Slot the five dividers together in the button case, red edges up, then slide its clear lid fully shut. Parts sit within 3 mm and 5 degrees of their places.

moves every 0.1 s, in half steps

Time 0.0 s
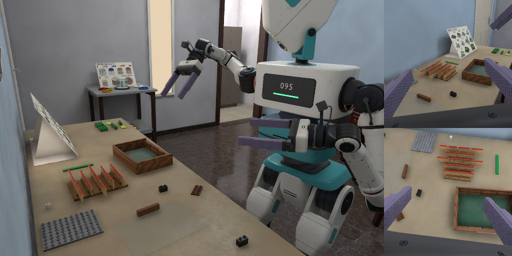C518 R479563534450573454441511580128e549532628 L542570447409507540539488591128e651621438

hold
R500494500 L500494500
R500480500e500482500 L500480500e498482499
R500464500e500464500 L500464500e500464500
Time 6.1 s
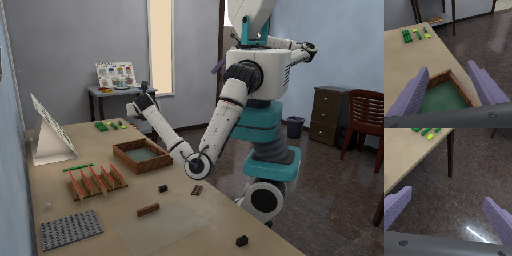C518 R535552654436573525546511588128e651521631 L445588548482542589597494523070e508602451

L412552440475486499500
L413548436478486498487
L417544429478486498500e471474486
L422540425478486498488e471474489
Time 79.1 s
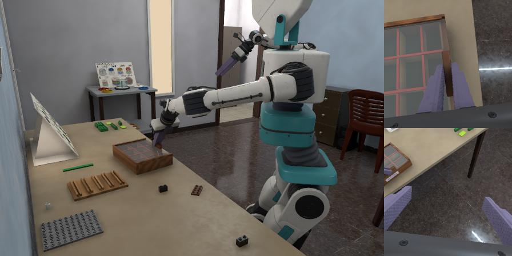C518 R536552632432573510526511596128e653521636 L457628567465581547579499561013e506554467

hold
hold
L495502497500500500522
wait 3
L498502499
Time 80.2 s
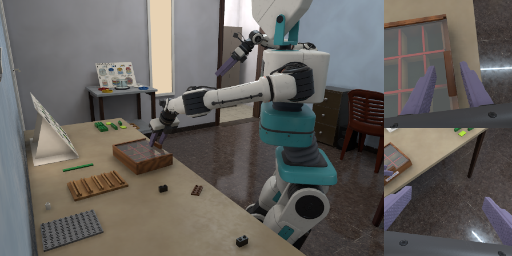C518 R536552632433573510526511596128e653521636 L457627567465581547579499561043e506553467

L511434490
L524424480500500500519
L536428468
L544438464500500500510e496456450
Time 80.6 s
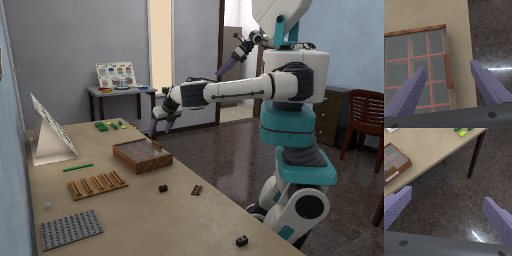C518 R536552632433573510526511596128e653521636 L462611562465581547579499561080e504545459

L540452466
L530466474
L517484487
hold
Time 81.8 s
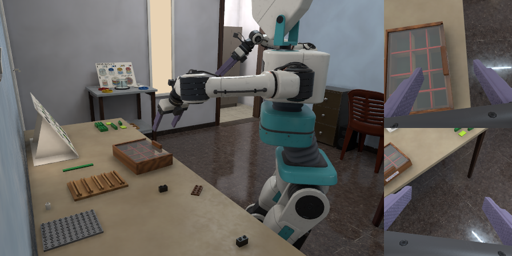C518 R536552632433573510526511596128e653521637 L468604557465581547579499561090e504540452

done
